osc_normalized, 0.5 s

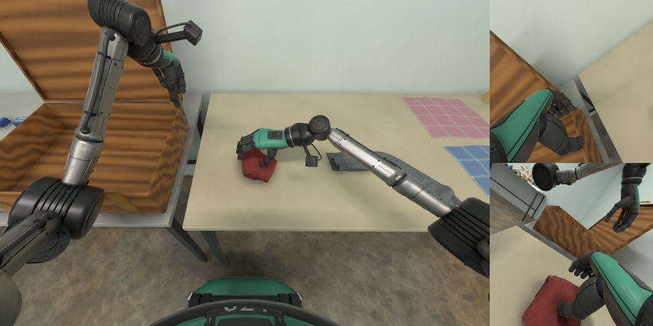R 497 -21 831, 4 40 -91, 11 91 40, 60, tips 15 9 124, 21 84 126, 4 84 125, -12 85 122, -27 86 109. L 584 182 1005, 0 1 -100, -100 -6 0, 51, tips 15 -14 124, 21 -79 125, 4 -80 125, -12 -80 121, -27 -82 109. Base. Head 0 45. Camera 136 0 1285, 61 0 -79, 0 -100 0

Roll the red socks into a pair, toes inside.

[-0.001, -0.006, -0.059, 0.000, 0.000, 0.000, -0.26, 0.000, 0.000, 0.000, 0.000, 0.000, 0.000, 0.000, 0.000, 0.000, 0.000, 0.000, 0.000, 0.000, 0.000, 0.000, 0.000, 0.000, 0.000, 0.000, 0.000, 0.000, -0.05, 0.000, 0.000, 0.000, 0.000, 0.000, 0.000, 0.000, 0.000, 0.000, 0.000, 0.000, 0.000, 0.000, 0.000, 0.000, 0.000, 0.000, 0.000, 0.000, 0.000]
